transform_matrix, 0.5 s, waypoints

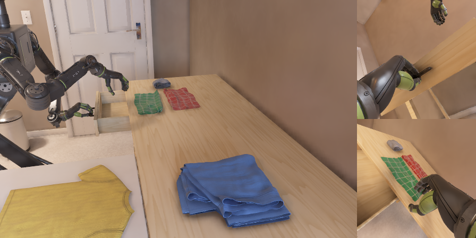R 540 -164 911, 19 8 -98, 89 41 21, 46, tips 15 17 124, 21 77 125, 4 77 126, -13 77 121, -28 80 109. L 368 83 701, 93 1 -38, -38 4 -93, 0, tips 15 -40 123, 19 -50 124, 4 -49 123, -13 -51 122, -29 -53 110. Base. Camera 530 -1704 1423, 19 89 -41, 98 -21 -2
right matrix: -0.418 0.888 0.193 0.540 0.909 0.409 0.083 -0.164 -0.006 0.210 -0.978 0.911; gripper: 0.046; thumb: 0.015 0.017 0.124; index: 0.021 0.077 0.125; middle: 0.004 0.077 0.126; ring: -0.013 0.077 0.121; little: -0.028 0.080 0.109
left matrix: -0.009 -0.376 0.927 0.368 -0.999 0.036 0.005 0.083 -0.036 -0.926 -0.376 0.701; gripper: 0.000; thumb: 0.015 -0.040 0.123; index: 0.019 -0.050 0.124; middle: 0.004 -0.049 0.123; ring: -0.013 -0.051 0.122; little: -0.029 -0.053 0.110
base: 0.000 0.000 0.000

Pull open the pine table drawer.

right matrix: -0.418 0.888 0.194 0.540 0.909 0.409 0.082 -0.165 -0.007 0.210 -0.978 0.911; middle: 0.004 0.078 0.126
left matrix: -0.010 -0.376 0.926 0.349 -1.000 0.026 -0.001 0.081 -0.024 -0.926 -0.377 0.702; thumb: 0.019 -0.071 0.106; index: 0.020 -0.036 0.116; middle: 0.005 -0.044 0.120; ring: -0.012 -0.046 0.119; little: -0.027 -0.050 0.109
